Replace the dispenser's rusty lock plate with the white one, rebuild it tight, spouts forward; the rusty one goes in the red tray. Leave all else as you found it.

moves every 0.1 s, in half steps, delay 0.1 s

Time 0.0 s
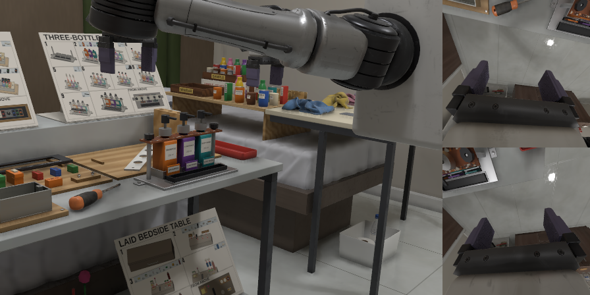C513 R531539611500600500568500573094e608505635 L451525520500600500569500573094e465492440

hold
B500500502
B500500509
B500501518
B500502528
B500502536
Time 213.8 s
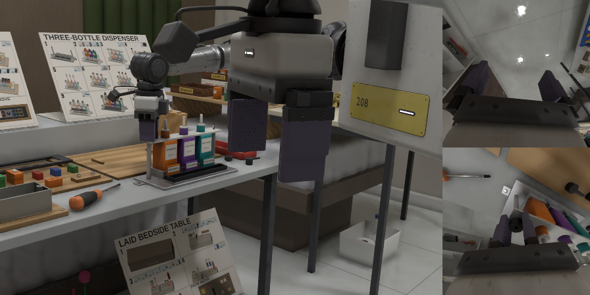C513 R455572569500600500533500594023e518518621 L511530361500600500463500593094e589495340

R500500500500624500500
R500500500500624500500
R500500500500620500500
R500500500500596500500
R500500500500572500500
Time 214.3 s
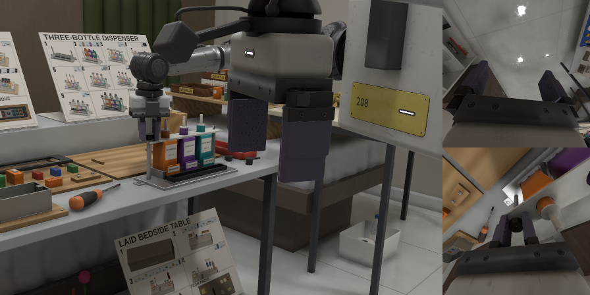C513 R455572569500600500597500524023e518518621 L511530361500600500463500593094e589495340

R500500500500558500500
R500500500500552500500
R500500500500534500500
R500500500500516500500
hold
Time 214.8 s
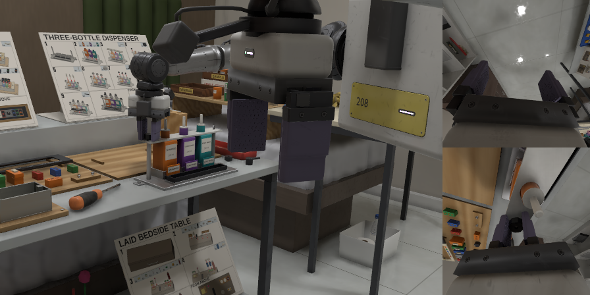C513 R455572569500600500597500476023e518518621 L511530361500600500463500593094e589495340

hold
R500500500500504500510
hold
hold
hold
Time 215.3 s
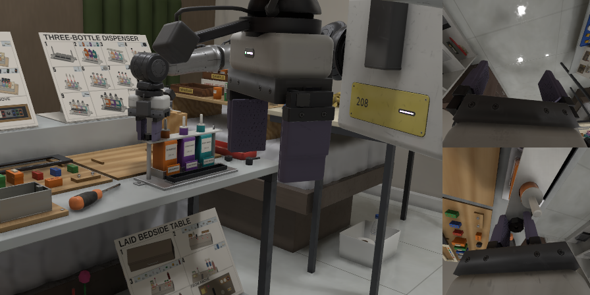C513 R455572569500600500597500474032e518518621 L511530361500600500463500593094e589495340

R500498500
R500486500500498500500
R500470500500494500500
R500440500500478500500
R502418504500458500503
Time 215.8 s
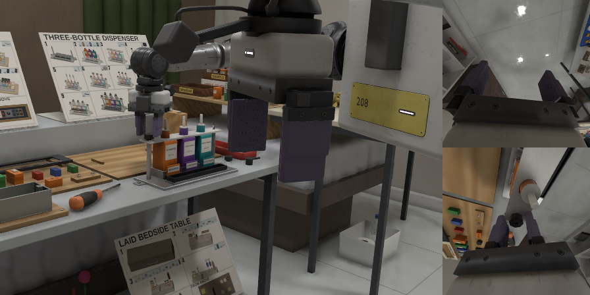C513 R455568569500600500597500477033e518517621 L511530361500600500463500593094e589495340

R513424517500428500500
R529450532500404500500
R549476554500392500500e564426530
R563492573500388500503e585408530
R569500581500390500500
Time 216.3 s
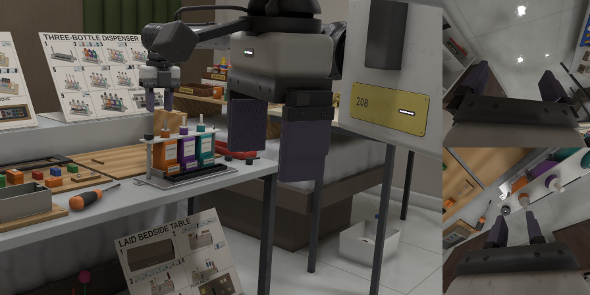C513 R464554580500600500581500559036e531501626 L511530361500600500463500593094e589495340

R573502583500392500500
R571498582500394500500
R571498582500394500500
R571500582501394498500e592458501
R573504583501396498500e588472499
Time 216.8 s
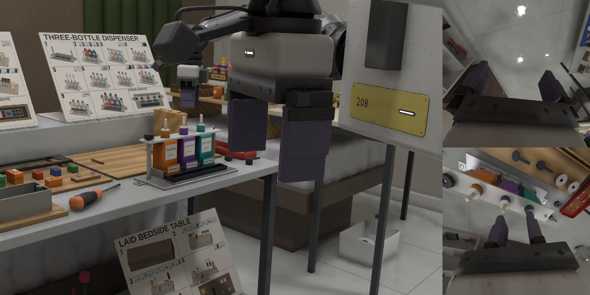C513 R483554601500600500499500600036e556482628 L511530361500600500463500593094e589496340

R573510583500400500500e585480496
R575536587500410500500e578490497
R579568589500426500500
R573600583501452498500
R563616573501476498500
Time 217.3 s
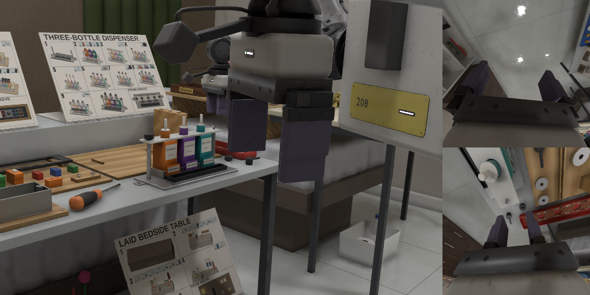C513 R503567624500600499434501575036e573481628 L511530361500600500463500593094e589496340

R541620547502490501500
R522612525e470540514
R506582509e465534511
R501548503e477524507
R500520500e485510502
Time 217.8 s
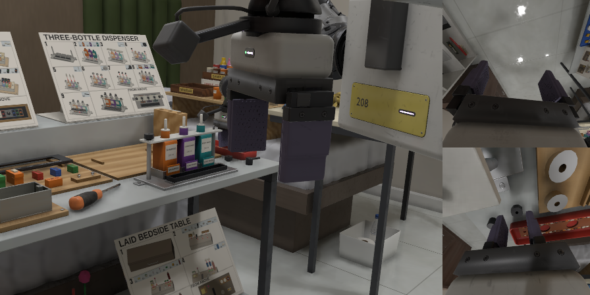C513 R509592631500600500431500572036e568489630 L511530361500600500463500593094e589496340

R498508499e494504501
hold
hold
R500500500
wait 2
R500506500
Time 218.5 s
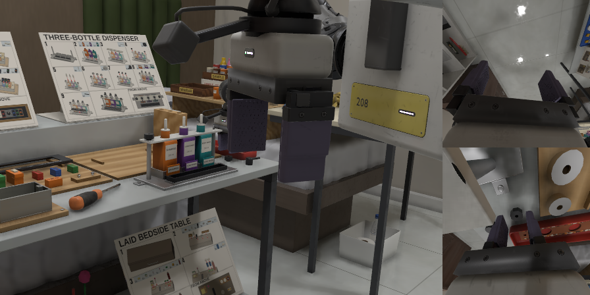C513 R509593631500600500431500572036e567489631 L511530361500600500463500593094e589496340

R500514500500502500500
R500526500
R500534500
R500530500
R500520500500502500464
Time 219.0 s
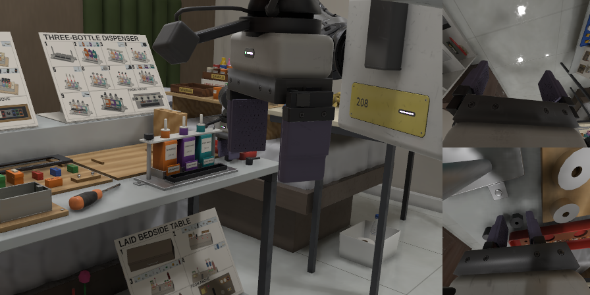C513 R509599631500600500431500573036e563492631 L511530361500600500463500593094e589496340

hold
hold
hold
R500500500
hold
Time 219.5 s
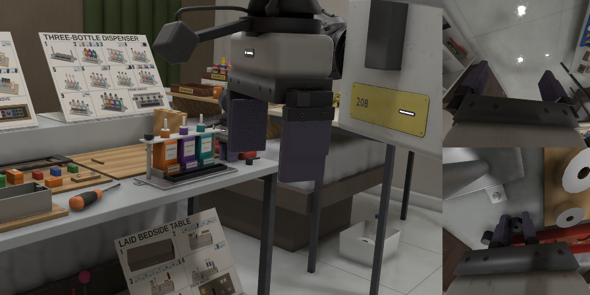C513 R509600631500600500432500573023e562492631 L511530361500600500463500593094e589496340

hold
hold
R500488500500476500500
R500472500500448500500
R498438496500416500500e536478495
R494406491500394500500e550468491
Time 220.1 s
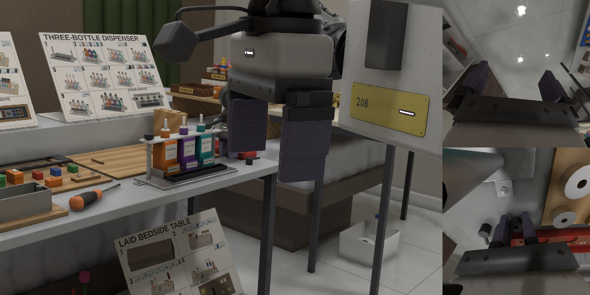C513 R509596630500600500416500555023e564491631 L511530361500600500463500593094e589496340

R487384483500382500500e552464488
R480382471500378500500e541470488
R472404459500378500500e521484492
R466430453500380500500e501496498
R465462450498378499500e485510505
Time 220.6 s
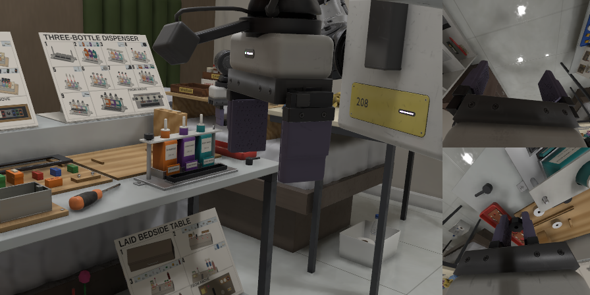C513 R503568622500600500417500444023e575483628 L511530361500600500463500593094e589496340

R467486451498378499500e474516507
R473500460500382500500e474518507
R480502471500390500500e480516506
R489504484500422500500
R495506492500460500500
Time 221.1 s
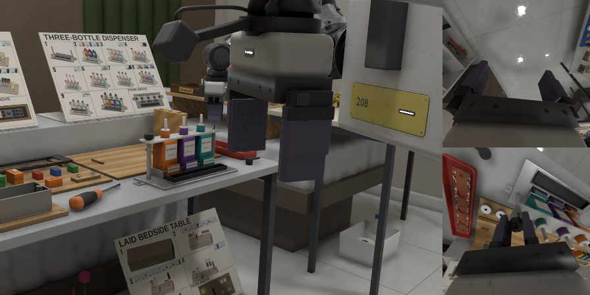C513 R497566613500600500499500400023e569487630 L511530361500600500463500593094e589495340

R498504499500486500500
hold
hold
R500502500
hold
hold
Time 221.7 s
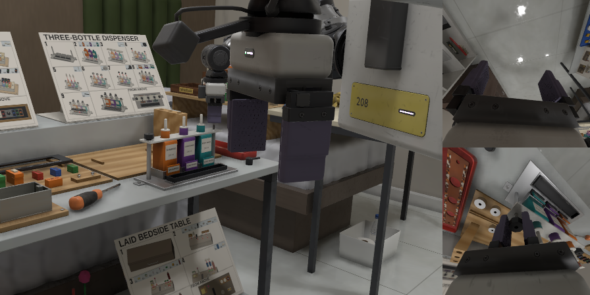C513 R496567613500600500505500400023e569487630 L511530361500600500463500593094e589495340

hold
R500502500
R500504500
R500508500
R500512500
R500510500
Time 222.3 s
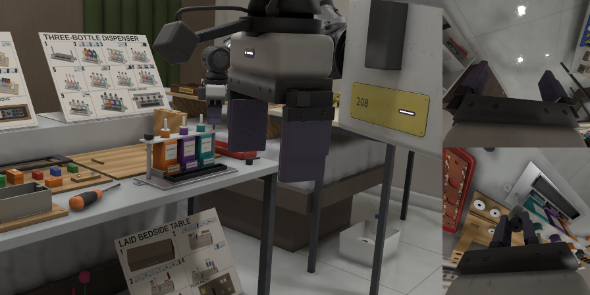C513 R496569613500600500505500400023e568488630 L511530361500600500463500593094e589495340

R500506500
hold
R500502500
hold
hold
R500504500
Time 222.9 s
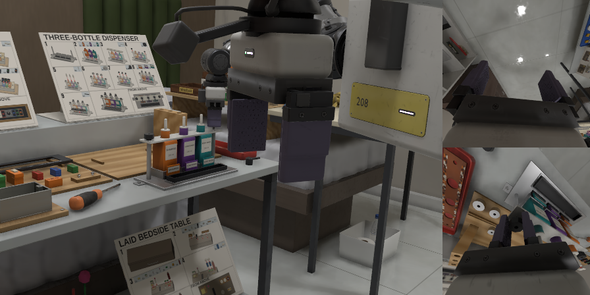C513 R496570613500600500505500400023e568488630 L511530361500600500463500593094e589495340

R500510500500508500500
R500508500500548500500
R500504500500594500500e500500500
R500502500501618503500
R500502500502624501500
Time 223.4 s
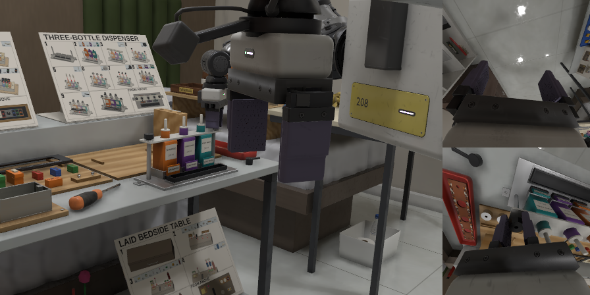C513 R497571613500600500452500412023e567488630 L511530361500600500463500593094e589496340

R500502500500624500500e500498500
R499502502500624500500
R499502502500622500500
R499502502500624500500e494496499
R499502502500624500500
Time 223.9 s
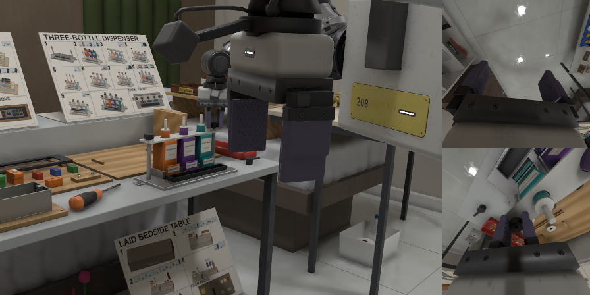C513 R496571613500600500400500504023e567486630 L511530361500600500463500593094e589496340

R500502500500624500500
R500502500500624500500e500498500
R500502500500624500500
R500502500500624500500
R500502500500624500500e498494499
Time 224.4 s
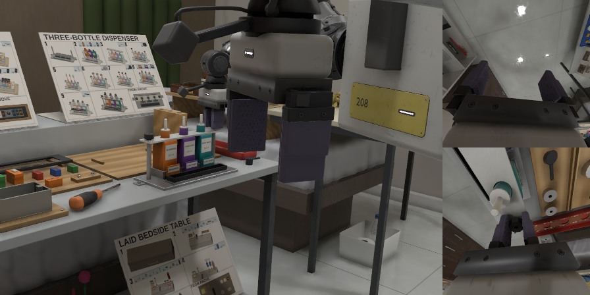C513 R496571613500600500459500591023e566485630 L511530361500600500463500593094e589496340

R500502500500622500500
R500502500500622500500
R500502500500624500500e500496500
R500502500500624500500
R500502500500624500500
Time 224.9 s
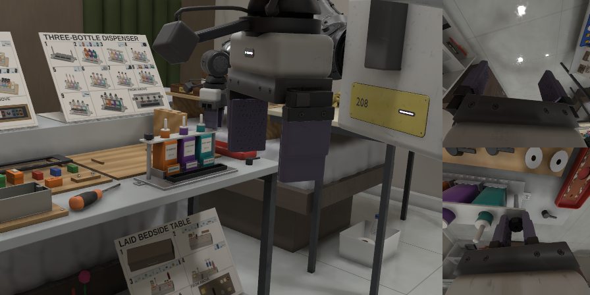C513 R496571613500600500563500577023e565484629 L511530361500600500463500593094e589496340

R500502500500624500500
R500502500500622500500e498496499
R500502500500622500500
R500502500500624500500
R500502500500624500500e498492499
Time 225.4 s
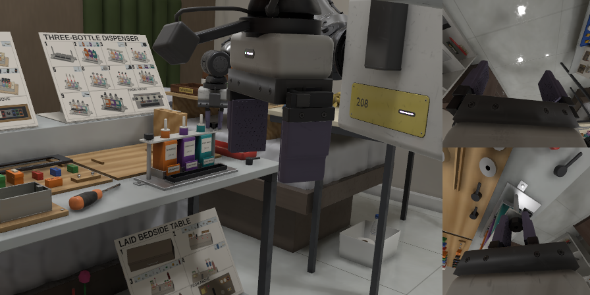C513 R496571613500600500598500478023e564482629 L511530361500600500463500593094e589496340

R500502500500624500500
R500502500500616500510
R500502500500574500509
hold
hold
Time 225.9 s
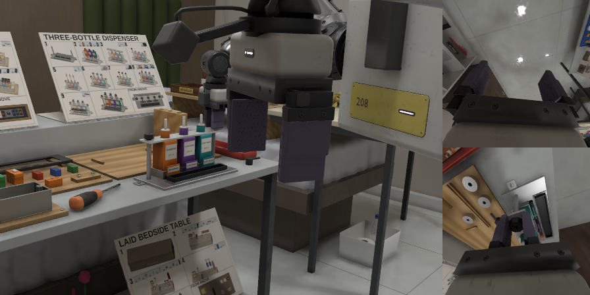C513 R497571613500600500554500416030e563480628 L511530361500600500463500593094e589496340

R500500500500500500500
hold
R498500499500492500500
R498500499500452500500e505508503
R500500500499410502500
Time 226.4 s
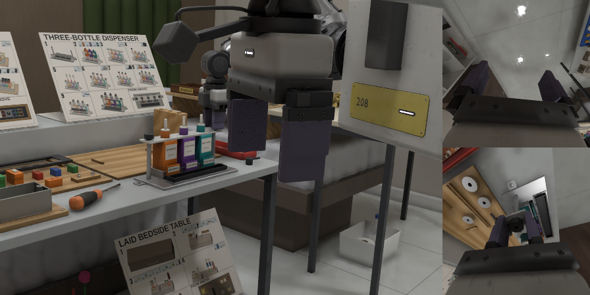C513 R496571613500600500565500424032e563481628 L511530361500600500463500593094e589496340

R500500500500388500500
R500500500500382500500
R500500500500382500500e505510503
R500500500500384500500
R500500500500382500500
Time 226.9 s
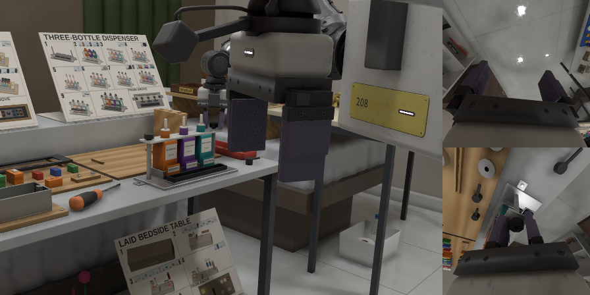C513 R496571613500600500599500517032e564483629 L511530361500600500463500593094e589496340

R500500500500382500500e503508502
R500500500500382500500
R500500500500384500500
R500500500500384500500e503508502
R500500500500382500500
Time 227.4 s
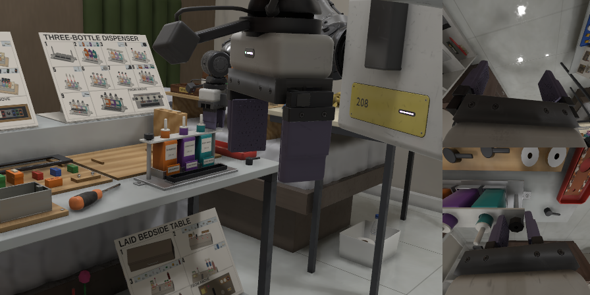C513 R496571613500600500534500594032e565484629 L511530361500600500463500593094e589496340

R500500500500382500500
R500500500500382500500
R500500500500382500500e503508502
R500500500500382500500
R500500500500384500500
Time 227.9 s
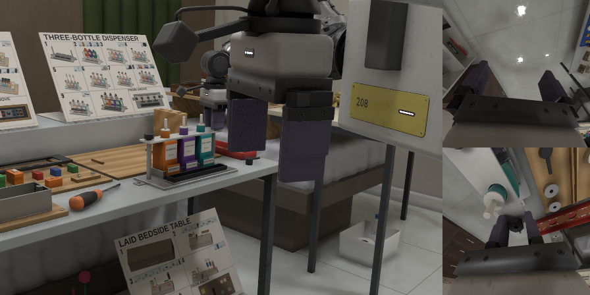C513 R496571613500600500435500576032e566486630 L511530361500600500463500593094e589496340

R500500500502384501500
R500500500502382501500e503508502
R500500500500382500500
R500500500500382500500
R500500500500382500500e502506501
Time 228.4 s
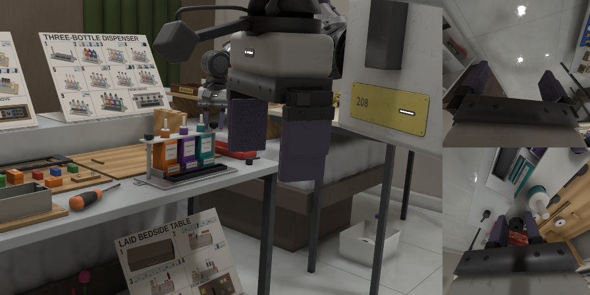C513 R496571613500600500402500480032e566487630 L511530361500600500463500593094e589495340

R500500500500382500500
R500500500500382500500
R500500500500382500500e502506501
R500500500500390500468
R500500500500430500500
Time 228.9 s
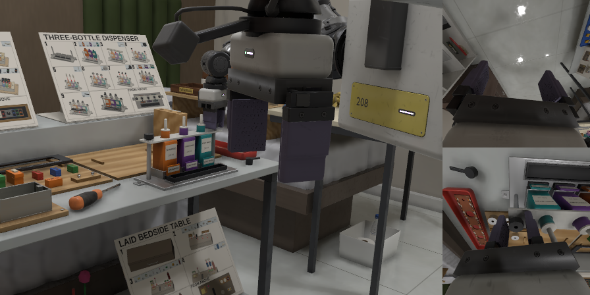C513 R496571613500600500468500405032e567488630 L511530361500600500463500593094e589496340

hold
R500500500500496500500
hold
hold
hold
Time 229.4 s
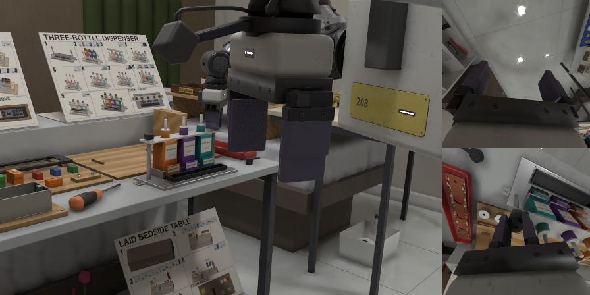C513 R496571613500600500479500402023e567488630 L511530361500600500463500593094e589495340

hold
R500500500500548500500
R500500500500594500500e500500500
R500500500500616500500
R500500500500618500500
R500500500500618500500e498496499
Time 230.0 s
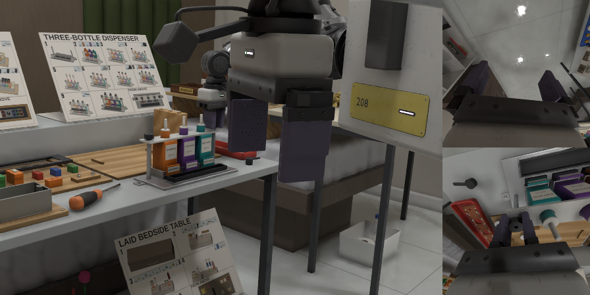C513 R496571613500600500418500442023e567487630 L511530361500600500463500593094e589496340

R500500500500618500500
R500500500500618500500
R500500500500618500500e500498500
R500500500500618500500
R500500500500618500500
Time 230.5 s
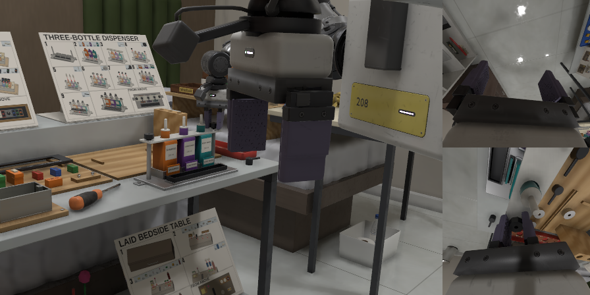C513 R496571613500600500410500543023e566486630 L511530361500600500463500593094e589495340

R500500500500618500500
R500500500500618500500e498498499
R500500500500618500500
R500500500500618500500
R500500500500616500500e498496499
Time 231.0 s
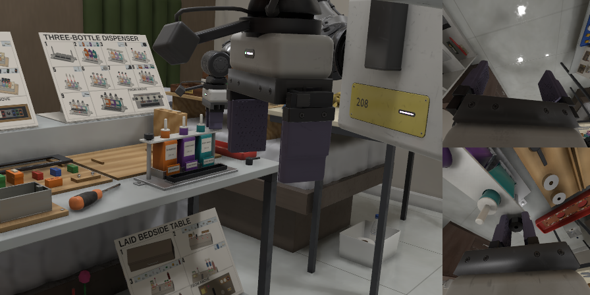C513 R496571613500600500493500600023e565485629 L511530361500600500463500593094e589496340

R500500500500618500500
R500500500500618500500
R500500500500618500500e500496500
R500500500500616500500
R500500500500618500500
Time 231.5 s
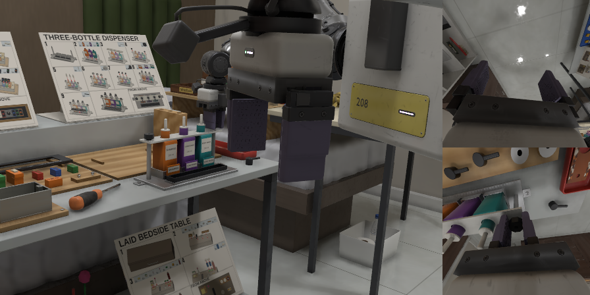C513 R496571613500600500583500555023e565484629 L511530361500600500463500593094e589496340

R500500500500618500500
R500500500500618500500e498496499
R500500500500616500500
R500500500500618500500
R500500500500618500500e497494498
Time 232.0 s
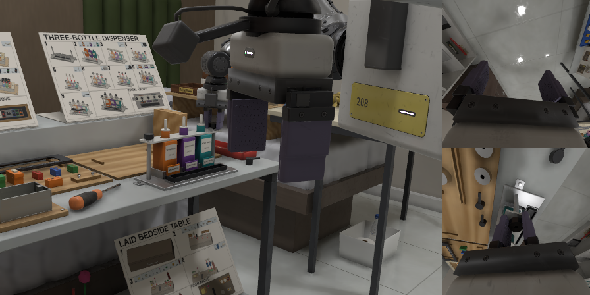C513 R496572613500600500594500465023e564482629 L511530361500600500463500593094e589496340

R500500500500610500510
R500500500500572500509
hold
hold
R500500500500492500500
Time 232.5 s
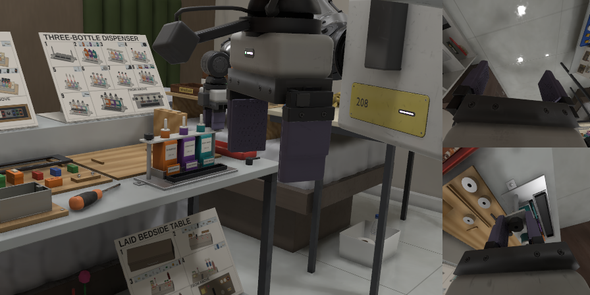C513 R496572613500600500554500416033e563481628 L511530361500600500463500593094e589496340

R500500500500454500500
R500500500500410500500e505508503
R500502500500386500500
R500502500500382500500
R500500500500382500500e505508503
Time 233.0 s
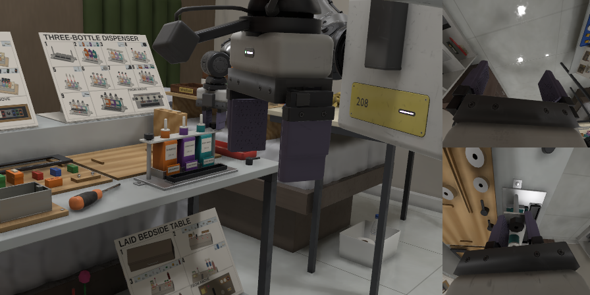C513 R496572613500600500597500475032e564482629 L511530361500600500463500593094e589495340

R500498500500382500500
R500500500500382500500
R500500500500382500500e502508501
R500500500500382500500
R500500500500382500500
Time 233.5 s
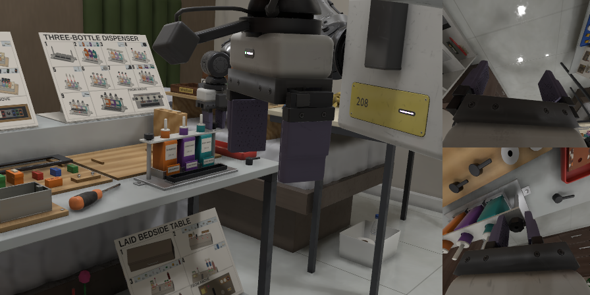C513 R496572613500600500569500572032e565484629 L511530361500600500463500593094e589496340

R502500501500384500500e502506501
R500500500500384500500
R500500500500382500500
R500500500500382500500e503508502
R500500500500382500500
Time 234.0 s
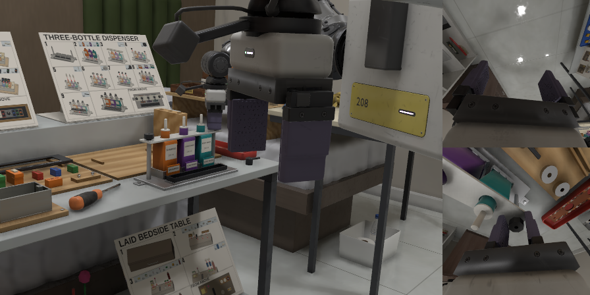C513 R497572613500600500472500596032e566485630 L511530361500600500463500593094e589496340

R500500500500382500500
R500500500500382500500e502506501
R499500502500382500500
R500500500500384500500
R500500500500384500500e503506502
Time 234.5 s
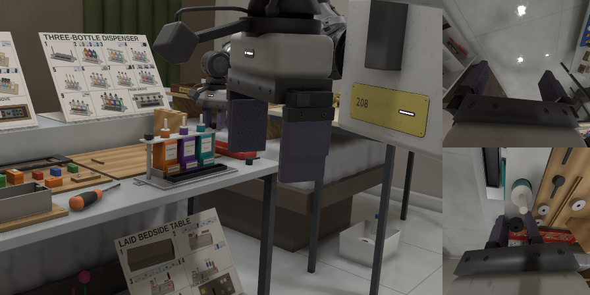C513 R496572613500600500402500522032e566486630 L511530361500600500463500593094e589496340

R500500500500382500500
R500500500500382500500
R500500500500382500500
R500500500499384502500e506506501
R500500500499382502500
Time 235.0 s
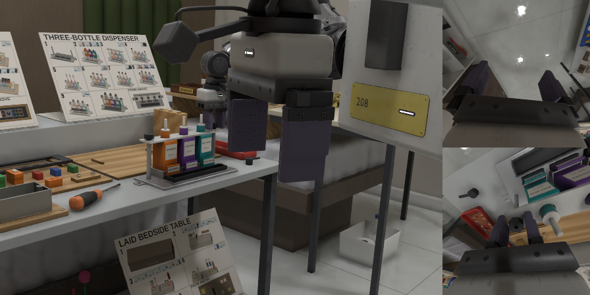C513 R496572613500600500433500426032e567487630 L511530361500600500463500593094e589496340

R500500500500390500468
R500500500500428500500
hold
hold
hold
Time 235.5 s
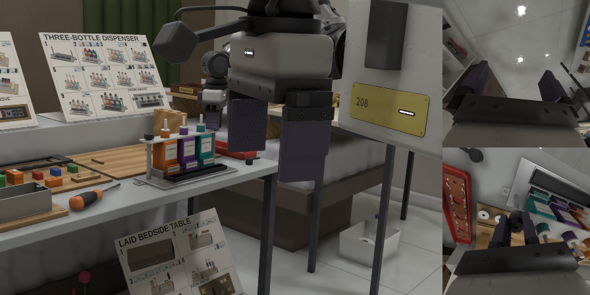C513 R496572613500600500479500402024e567488630 L511530361500600500463500593094e589496340

hold
hold
R500500500500500500500
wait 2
R500500500500546500500e502504501
R500500500500594500500
R500500500500616500500
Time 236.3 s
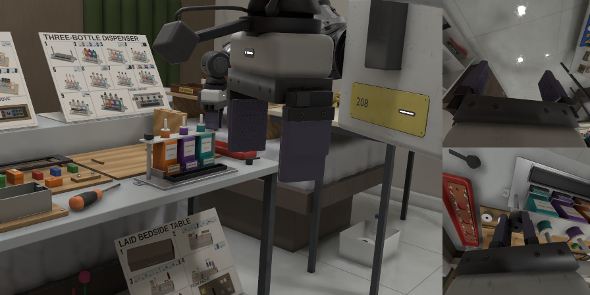C513 R496572613500600500449500414023e567488630 L511530361500600500463500593094e589495340

R500500500500616500500e498498499
R500500500500618500500
R500500500500618500500
R500500500500618500500e498498499
R500500500500618500500
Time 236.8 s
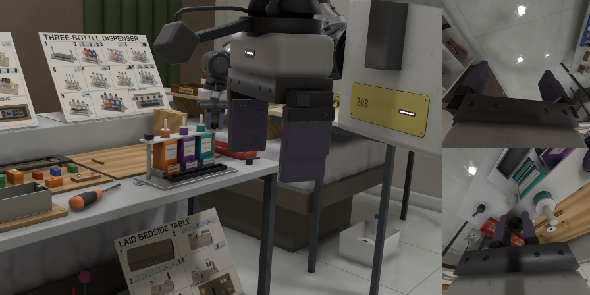C513 R496572613500600500400500501023e566487630 L511530361500600500463500593094e589496340

R500500500500618500500
R500500500500618500500e500496500
R500500500500618500500
R500500500500618500500
R500500500500618500500
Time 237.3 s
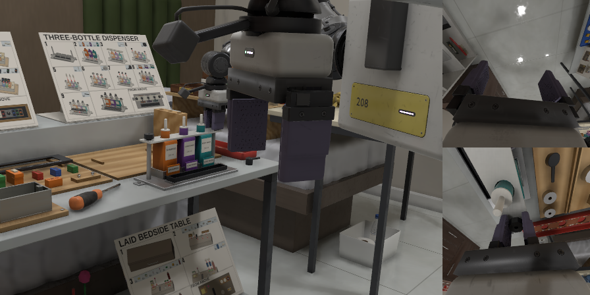C513 R496572613500600500453500588023e566485630 L511530361500600500463500593094e589496340

R500500500500618500500e500498500
R500500500500618500500
R500500500500616500500
R500500500500616500500
R500500500500618500500e500498500
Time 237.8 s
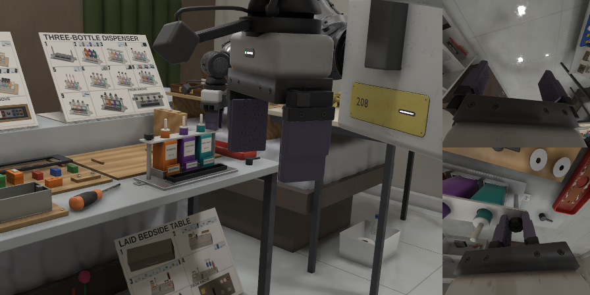C513 R496572613500600500553500585023e565484629 L511530361500600500463500593094e589496340

R500500500500618500500
R500500500500618500500
R500500500500618500500
R500500500500618500500e498498499
R500500500500618500500
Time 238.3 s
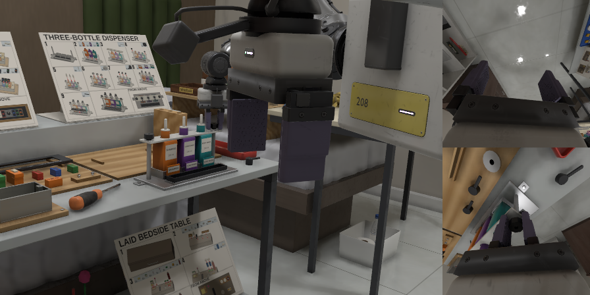C513 R496572613500600500600500495023e564483629 L511530361500600500463500593094e589495340

R500500500500618500500
R500500500500618500500
R500500500500610500510e498496499
R500500500500570500509
R500500500500528500500
